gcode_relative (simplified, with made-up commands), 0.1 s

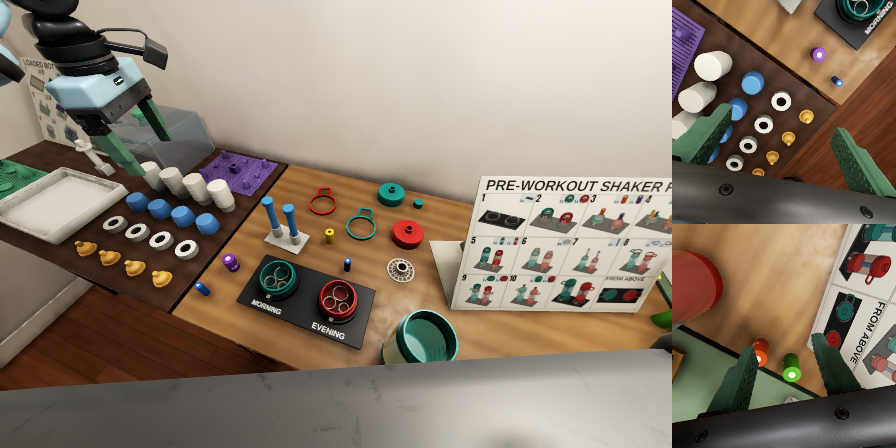R 252 -642 139, 0 1 -100, 92 39 0, 52. L 537 299 303, 0 0 -100, -100 1 0, 95. Base. Camera 173 -4 523, 63 -4 -77, -6 -100 0

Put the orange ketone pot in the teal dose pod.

T1 G91 G1 X-7.6 Y-16.8 Z-10.5 A-0.1 B0.0 C-2.4 S52.4
